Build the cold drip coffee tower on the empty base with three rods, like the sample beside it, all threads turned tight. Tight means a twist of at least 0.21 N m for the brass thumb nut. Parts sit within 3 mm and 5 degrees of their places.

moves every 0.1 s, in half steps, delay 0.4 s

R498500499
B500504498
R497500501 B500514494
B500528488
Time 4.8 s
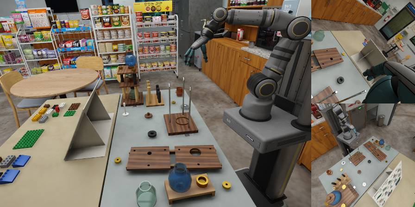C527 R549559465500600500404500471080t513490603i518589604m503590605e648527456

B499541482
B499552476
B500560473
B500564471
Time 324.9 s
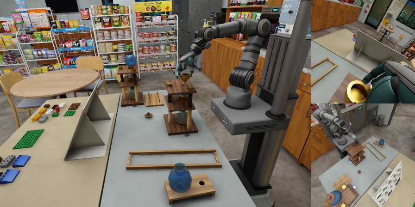C527 R536576467501595469400500496023t513515604i513563605m505538552e636532508

hold
hold
hold
hold
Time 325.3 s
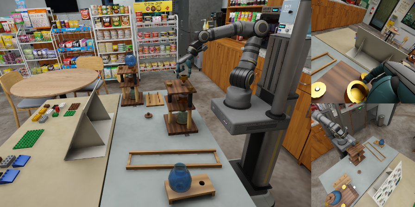C527 R535581478504595469401500489023t513515604i513563605m505538552e636534513

hold
hold
R498500499
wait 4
R497500501497500501500
R497502501496500501500
R499506502
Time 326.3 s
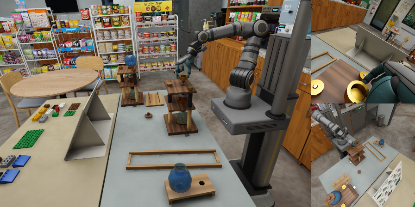C527 R535581478504595469401500489023t513515604i513563605m505538552e636534513

R499510502
R499512502498500499500
R497512501
R497512501
R497512501
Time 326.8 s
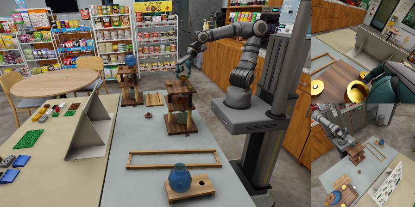C527 R535582478504595467401500489023t513515604i513563605m505538552e636534514

R497514501
R498514499
R498512499
R500512500
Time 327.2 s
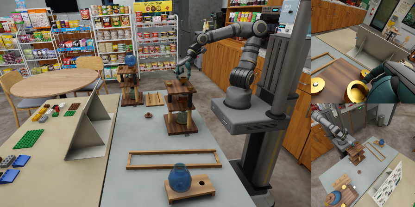C527 R535584478504594467401500489023t513515604i513563605m505538552e636534514

R499512502
R499514502
R497512501
R498512499
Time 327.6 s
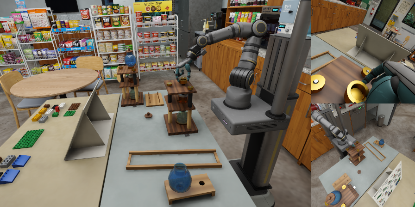C527 R535586478504594467401500489023t513515604i513563605m505538552e635534514

hold
hold
hold
hold
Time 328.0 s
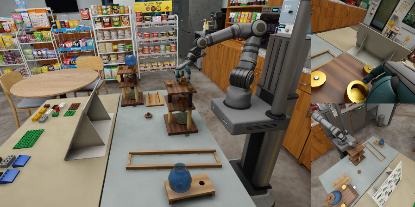C527 R535589478504594467401500489023t513515604i513563605m505538552e635534514

Rt501507499i501493499
Rt500502500i500498500
R497500501t500499500i500501500
Rt500499500i500501500
Rt500498500i500502500
Rt500498500i500502500
Rt500493500i500507500m500499502
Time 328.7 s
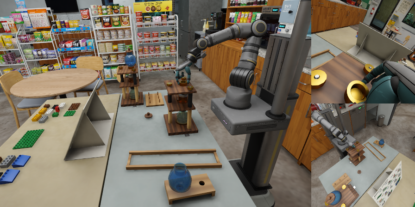C527 R535589478504594467401500489026t513513604i513565605m505538552e635534514

Rt500491500i500509500m500499505
Rm500500506
Rm500500505
Rm500500505
Ri500501500m500499504
R500494500
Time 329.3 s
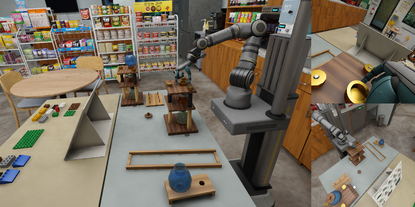C527 R535589478504594467401500489037t513505604i513573605m505537556e635534514

R500474500
R498454495m500500501
R495448483502498501500
R492456463504494501500e487492495
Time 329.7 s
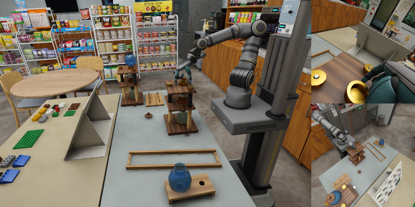C527 R535589478504594467401500489040t513503604i513575605m505536561e635534514

R490470433506490500500e472484488
R484484405508486501500
R481498379510482501500
R478510363510478501500
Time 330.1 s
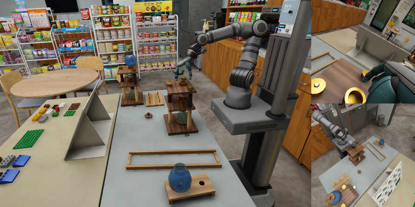C527 R535582476504595468401500488040t513503604i513575605m505536562e635533513

R479524355509478503500
R479532355509478503500
R480542357511478504500
R480548359511478504500
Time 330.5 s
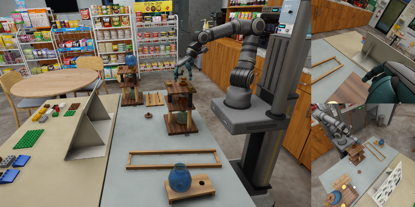C527 R532581459506596474402500479040t513503604i513575605m505536562e627529508

R480552359509478505500
R480554359509478505500
R479554361509480505500
R481556362509480505500
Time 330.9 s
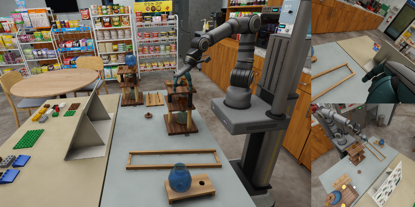C527 R530586438507598480405501469040t513503604i513575605m505536562e618525498

R479556361508480507500
R481556362508478507500
R479554361508478507500
R480554364510478508500
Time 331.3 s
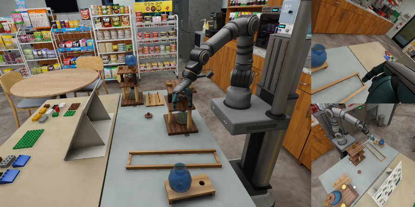C527 R526595412507599488410501456040t513503604i513575605m505536562e605525477

R480554364508480507500e457570392
R480552370508480507500
R484546384506482506500
R485538404504484506500
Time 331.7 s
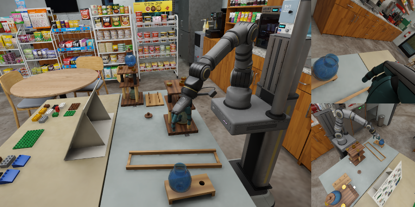C527 R523604390505600494416501446040t513503604i513575605m505536562e597532459

R488526430502488505500
R489518452502492505500
hold
hold
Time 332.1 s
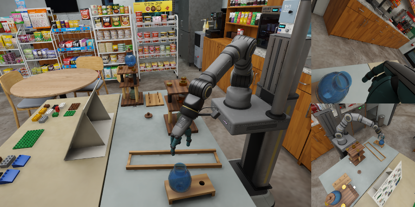C527 R521613370502600499422501437040t513503604i513575605m505536562e591544444

R498500499
hold
hold
hold
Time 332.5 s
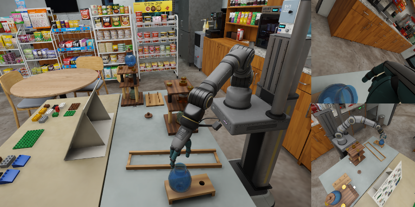C527 R519615363500600501424500434040t513503604i513575605m505536562e588550440

R499498502
hold
R499496502
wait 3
R499514502t500501500i500498500
R499528502t500504500i500496500
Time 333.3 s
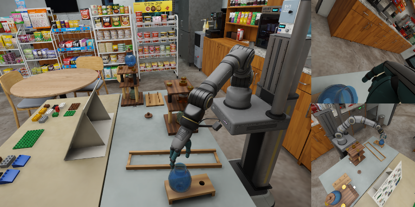C527 R519615363500600500424500434040t513503604i513575605m505536562e588550440

R499540502t500511500i500489500m500500498
R499540502t500503500i500497500m499500500
R499536502t500499500i500502500
R499530502498500499500m500500501
R499520502i500504500
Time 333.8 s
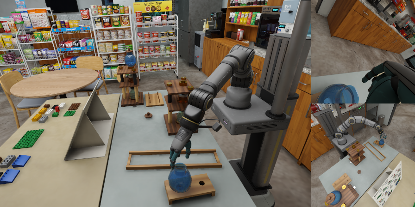C527 R519618363500600501424500435037t513505604i513572605m505536562e588551439

hold
hold
hold
hold
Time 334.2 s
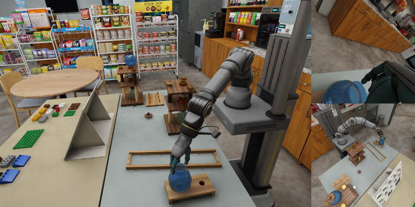C527 R519624363500600500424500435035t513506604i513572605m505536562e587552438

Rt500506500i500495500
hold
Ri500495500
Rt500505500i500495500
Ri500495500
Rt500499500i500495500
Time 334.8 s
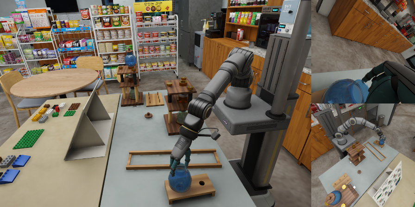C527 R519624363500600500424500435033t513508604i513571605m505536562e587553438

Rt500502500i500497500
Rt501509499i501491499m500500498
Rt501517497i501486497m500500497
Rt501519497i502483497
R499486502t501519496i502482496m500500497
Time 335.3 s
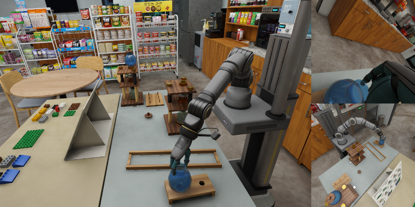C527 R519624363500600500424500435027t513512604i513566605m505536562e587553438

R499464502i502482496m500500497
R500442506
R503426516500502500500m500500497
R504424535500508500500
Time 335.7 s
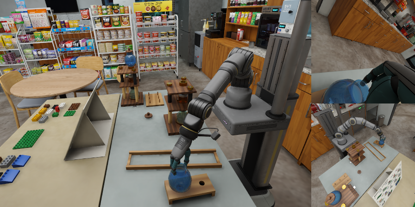C527 R519624363500600500424500435024t513513604i513564605m505536560e587552438

R507424558500512500500
R511426582500518500500m500500498
R514426600500520500500
R515424613500522500500
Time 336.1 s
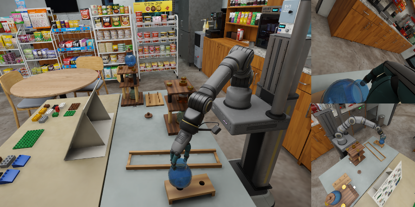C527 R519617364500600500424500435024t513514604i513564605m505537557e588550440

R516424618501524498500m500501499
R517422620501524498500
R517422620501526498500
R517422620503524499500
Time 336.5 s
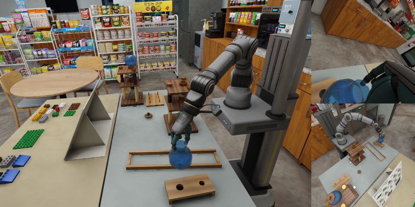C527 R521604377499600500418499442024t513514604i513564605m505537554e596537451

R515422620503524499500
R515422620502524501500
R515422620500526500500
R515422620500526500500
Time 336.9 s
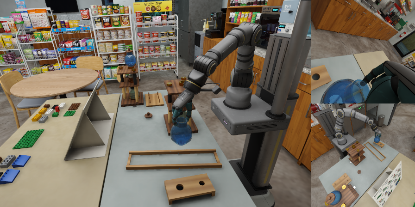C527 R524592396500600499411499454024t513514604i513564605m505537553e604528465

R515422620501526498500
R514424622503524499500e522504601
R514424622503524499500
R516426624502526501500
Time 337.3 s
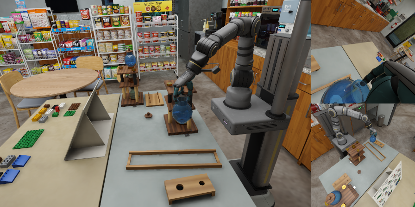C527 R527579415500600499406499466024t513514604i513564605m505537553e609524483

R515430626502526501500
R517438627502526501500
R516448624500526500500
R516462618501526498500e533524556
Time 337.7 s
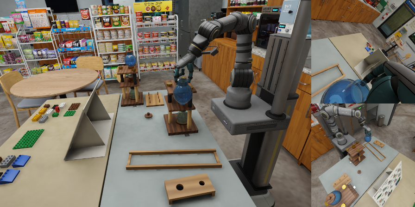C527 R530567435500600500402500479024t513514604i513564605m505537553e612525499

R515480609501524498500e531524549
R512496598503520499500e532524543
R509510588502518501500e534522537
R508518575502516501500
